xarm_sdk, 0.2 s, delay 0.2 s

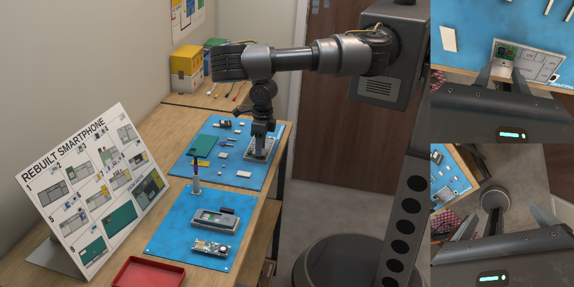R 375 -204 1234, 0 0 -100, 0 -100 0, 110. L 365 280 865, 0 0 -100, 25 -97 0, 44. Camera -197 1481 1644, 45 -74 -50, -85 -53 0
right.set_servo_cartesian([375.3, -203.8, 1234.5, 180.0, 0.0, 0.0])
right.set_gripper_position(850)
left.set_servo_cartesian([365.2, 280.2, 864.7, -179.7, -0.1, 14.3])
left.set_gripper_position(337)

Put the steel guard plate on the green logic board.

right.set_servo_cartesian([375.5, -203.9, 1234.4, 180.0, 0.0, 0.0])
left.set_servo_cartesian([365.4, 280.4, 856.3, -179.8, -0.1, 14.3])
left.set_gripper_position(307)
